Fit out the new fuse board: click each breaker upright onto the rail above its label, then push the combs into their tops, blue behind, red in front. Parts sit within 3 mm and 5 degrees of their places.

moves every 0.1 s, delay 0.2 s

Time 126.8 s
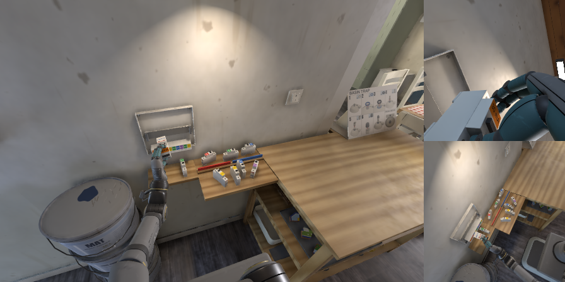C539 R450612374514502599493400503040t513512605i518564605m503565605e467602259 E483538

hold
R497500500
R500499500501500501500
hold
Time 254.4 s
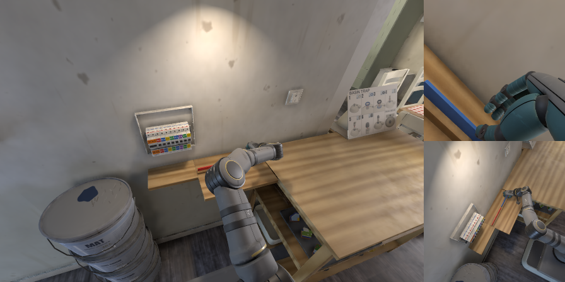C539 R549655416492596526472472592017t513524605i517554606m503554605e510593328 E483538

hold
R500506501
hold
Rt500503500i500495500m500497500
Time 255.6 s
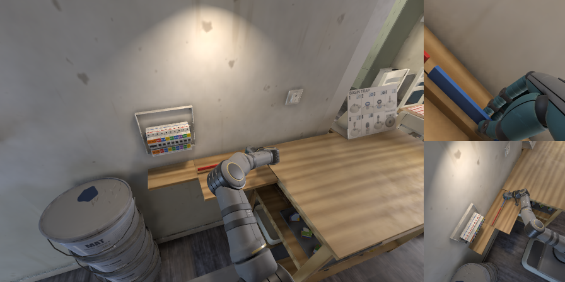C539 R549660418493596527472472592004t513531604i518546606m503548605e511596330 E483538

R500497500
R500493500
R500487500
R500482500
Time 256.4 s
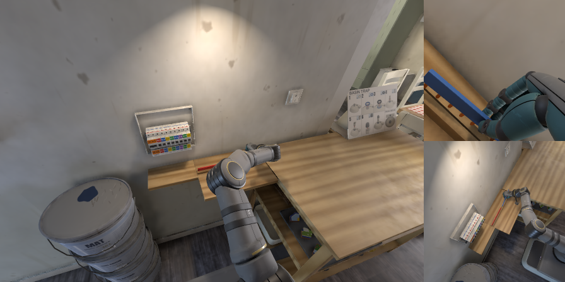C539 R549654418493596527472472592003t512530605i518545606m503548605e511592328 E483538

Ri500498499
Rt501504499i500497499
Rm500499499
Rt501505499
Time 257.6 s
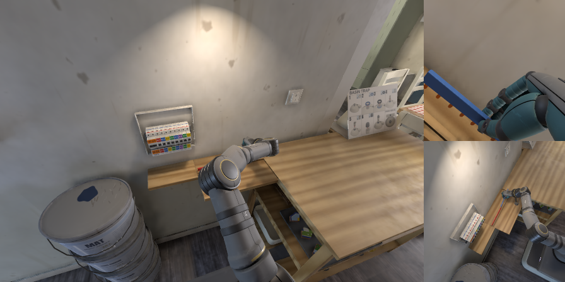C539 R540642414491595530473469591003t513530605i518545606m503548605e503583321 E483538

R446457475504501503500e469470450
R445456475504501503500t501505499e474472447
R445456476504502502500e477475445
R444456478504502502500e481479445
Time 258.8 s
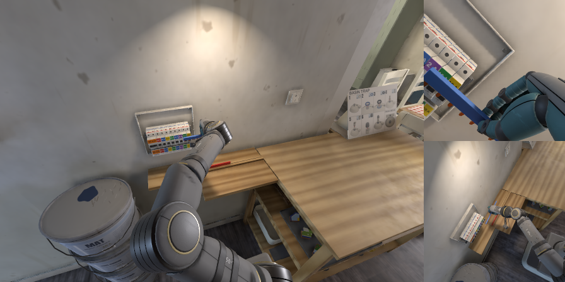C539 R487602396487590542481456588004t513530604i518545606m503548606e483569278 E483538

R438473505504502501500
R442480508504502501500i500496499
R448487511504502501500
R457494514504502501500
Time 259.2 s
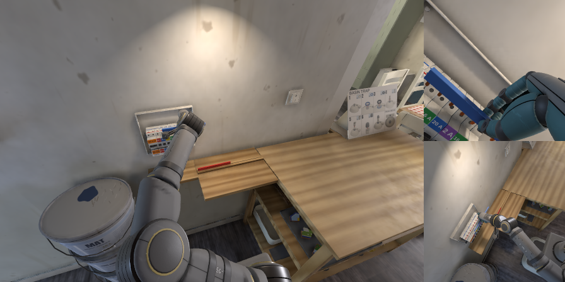C539 R466593397488588547483452586003t513531605i518545606m503548605e478575276 E483538

R465500515504502501500
R475505515t501503499i500497499
R484507513
R492506509t501502499
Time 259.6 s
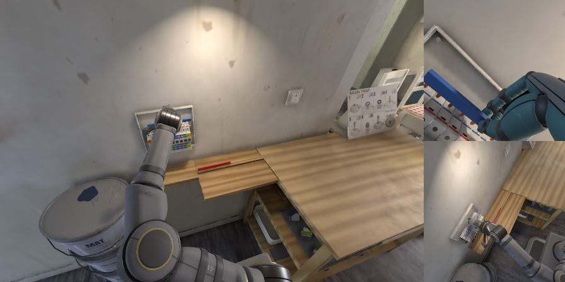C539 R455592402489586550485449584004t513530605i518545606m503548605e474582280 E483538

R497504505
Rt501505499
Ri499497499
hold
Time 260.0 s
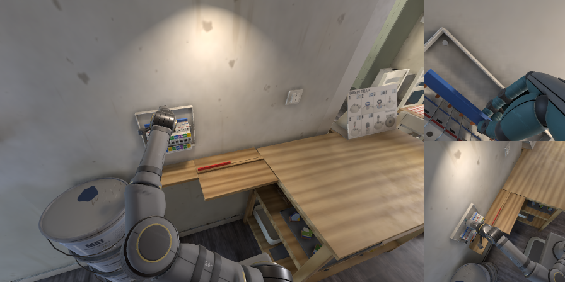C539 R453594403488586550485448584004t513530605i518545606m503548605e473584282 E483538

hold
R503500500500499501500t501504499i500497499
R504501499500498501500t500503499
R504502500t500502499
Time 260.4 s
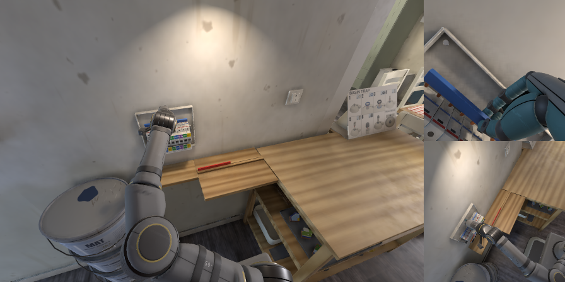C539 R453594403488585550485448584003t513530605i518545606m503548605e474584282 E483538

R503503500500498501500i500498499
R501502501
Rt501505499i500497499
Rt501506499
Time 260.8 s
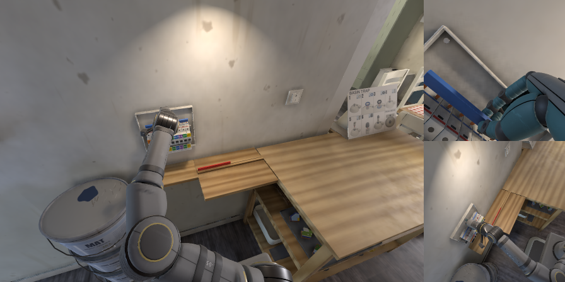C539 R454595403486585550484448584004t513530605i518545606m503548605e474582281 E483538

hold
hold
Rt501504499
Rt501503499
R501501501499501500500t501502499i499497499
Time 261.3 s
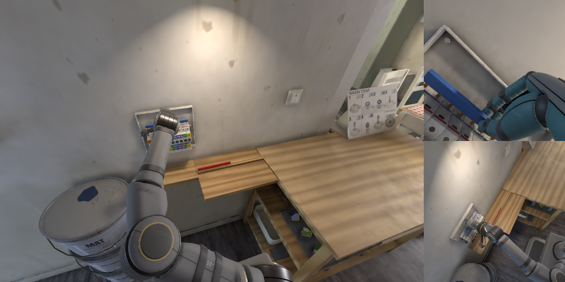C539 R454595403486585550484448584003t513531605i518545606m503548605e474582282 E483538

R501503501
R501503502t500502499i500498499
R501502502t500504499i500497499
R501501503t501506499
R500501503
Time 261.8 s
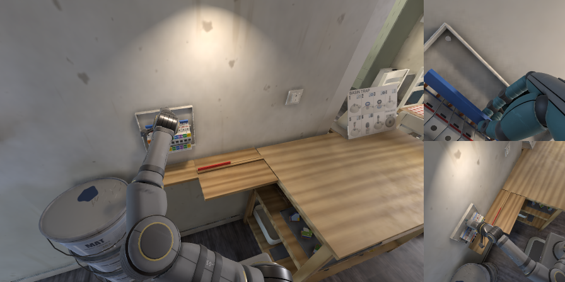C539 R454596403486586550484449584004t513530605i518545606m503548605e474583282 E483538

R500502503502500501500
R500503502505500502500t501504499
R500503502508500503500t500503499
R501504502509501503500t500502499
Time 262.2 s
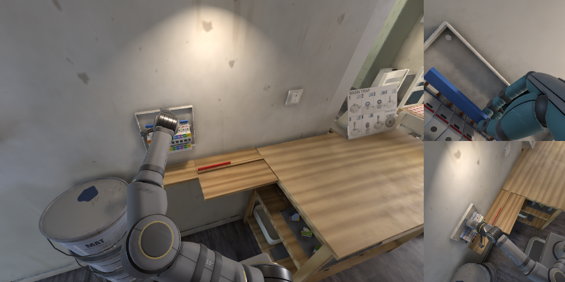C539 R453596404485584552485446583003t513531605i518545606m503548605e474583282 E483538

R501504503508501503500
R501505503507501502500t501502499i500498499
Rt501504499i500497499
R501502502503500501500t501505499
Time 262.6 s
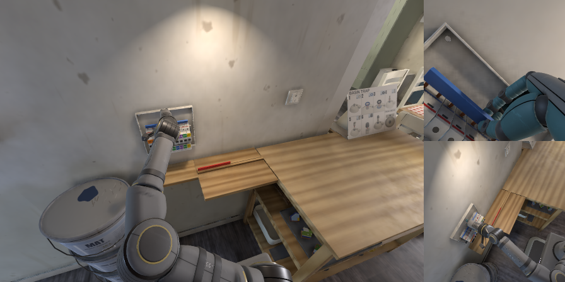C538 R453597405484579558487440579004t513530605i518545606m503547605e474583280 E483538

hold
hold
hold
hold
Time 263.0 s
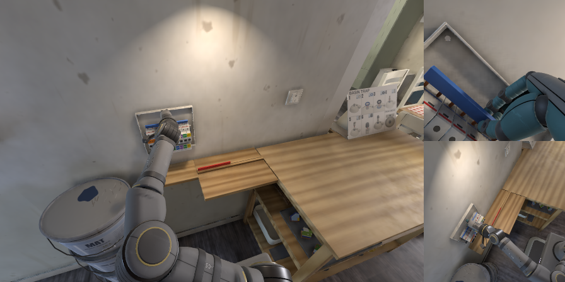C538 R453597405483578561487437577003t513530605i518545606m503547605e473583279 E483538

R501501502500500499500
R501500502
R501500503500500498500
R501500503500500499500
R501501503
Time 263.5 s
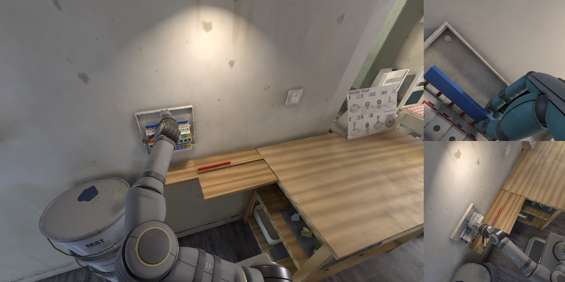C538 R453597405484578561487437577003t513530605i518545606m503547605e473583279 E483538

R501502503
R501503503
hold
R500503503
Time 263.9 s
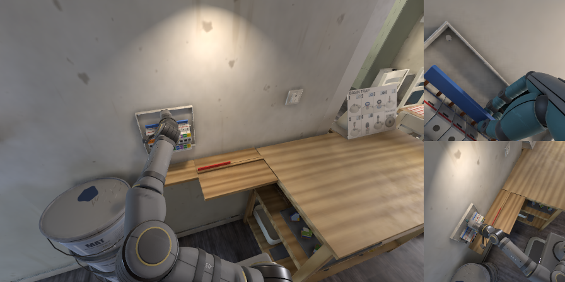C538 R453597405484578561486437577003t513530605i518545606m503547605e473583280 E483538

hold
hold
R501501502500500498500
R501500502501500496500
R500500503
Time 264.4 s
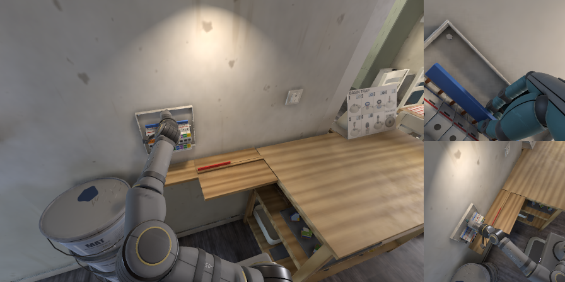C538 R453598405484578561486437577003t513530605i518545606m503547605e473583280 E483538

R500501503
hold
R501502503
R501503503
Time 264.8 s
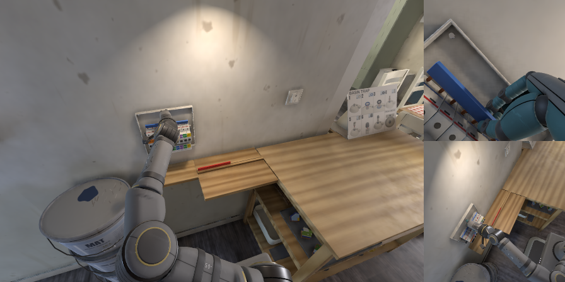C538 R453597405487578562484437576003t513530605i518545606m503547605e473583280 E483538

R501504503t501504499
hold
hold
hold
Rt500504499
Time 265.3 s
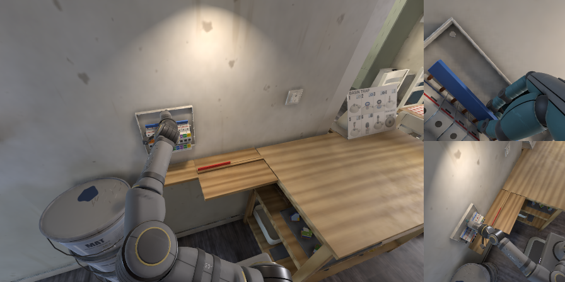C538 R453598405487578562484437576003t513531604i518545606m503547605e473584280 E483538

Rt500505499
hold
Rt501507497i499495498m500499499
Rt501515494i499490496m500496498
Rt503524489i498484493m501493497
Rt503526487i498482491m501492496
hold
R500499502m500493497
R500497502t503525488
R501494501
R501492501
R502489500
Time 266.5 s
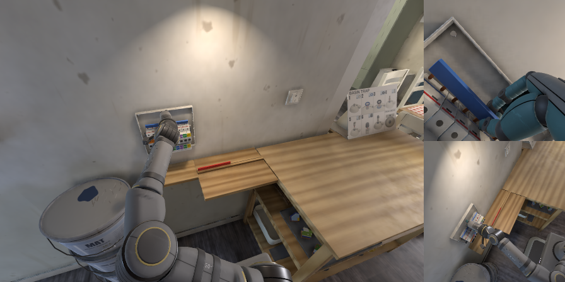C539 R453598405487578561484437576001t513532604i518544605m504546605e473583280 E483538

R503485499
R502485498
R502485497
hold
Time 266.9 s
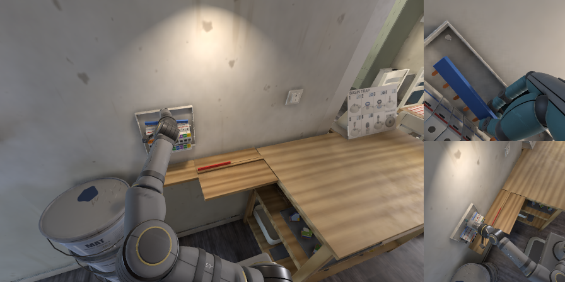C539 R454595405487578561484437576001t513532604i518545606m504546605e474582279 E483538

R500493498
hold
hold
hold
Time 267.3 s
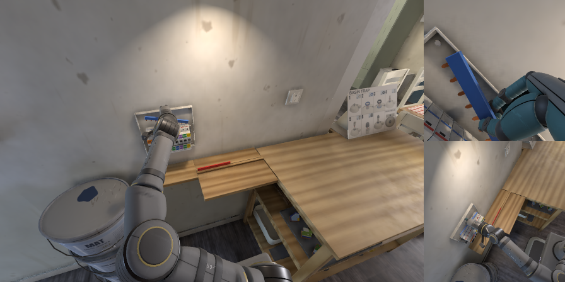C539 R454592404487578561485437576001t513532604i518545606m504546605e474581279 E483538

R499500499501500498500
R500503500501500495500
R499506500502500492500
R497507499503500490500
R497508499503500489500
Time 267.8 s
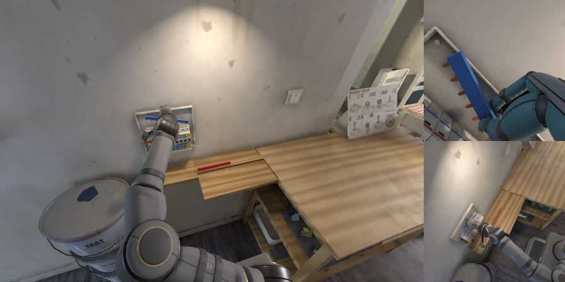C539 R454593405489578562483437576000t513532604i518545606m504546605e474582279 E483538

R497507499503500490500
R499504499502500492500
R500502500
hold
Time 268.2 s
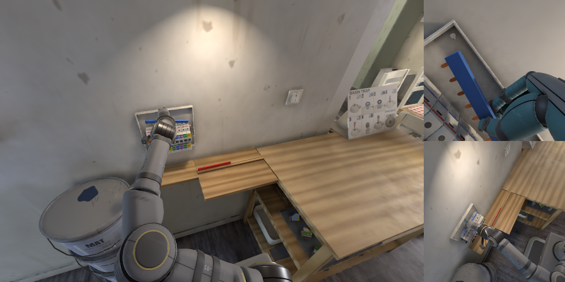C539 R454595404498576564476437574000t514532604i518545606m504546605e472585278 E483538

hold
R501499500
hold
R501499500
R501501500501500498500
R500503500502500495500
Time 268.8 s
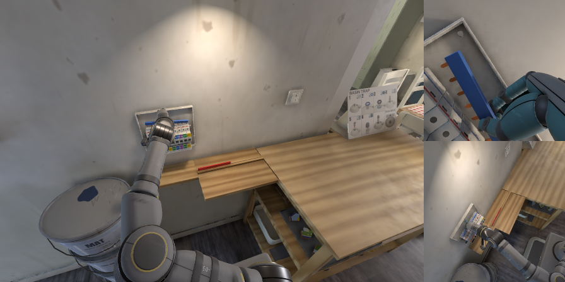C539 R454596404499576565475437574000t514532604i518545606m504546605e472585278 E483538

R500504499502500493500
R500505499502500493500
hold
hold
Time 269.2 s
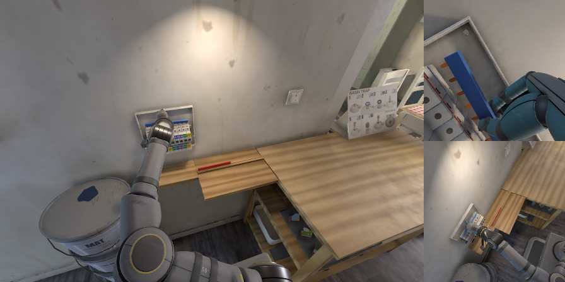C539 R453597404504575566471438572000t514532604i518545606m504546605e471587278 E483538

R501500501
hold
hold
hold
hold
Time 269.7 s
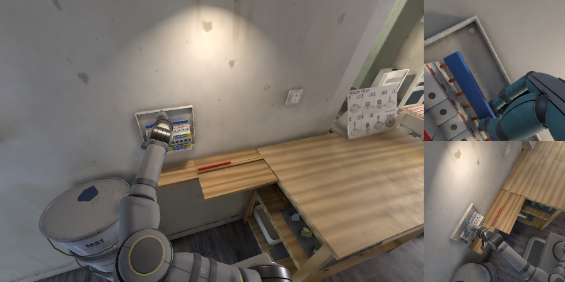C539 R453597404505575566470438572000t514532604i518545606m504546605e471587278 E483538

hold
R502499500
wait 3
R502500501500500499500
R501500502500501498500
R501501502
R501501502500502498500t501525488m500493496
R501501502499502498500
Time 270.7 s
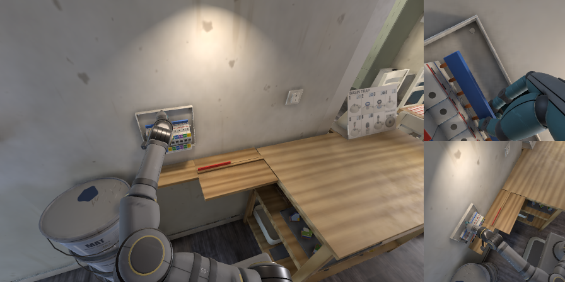C539 R453598405507574566469438572000t514532604i518545606m504546605e471588278 E483538

R501501502498502497500
R501500502497501497500
R501500502496501497500
hold
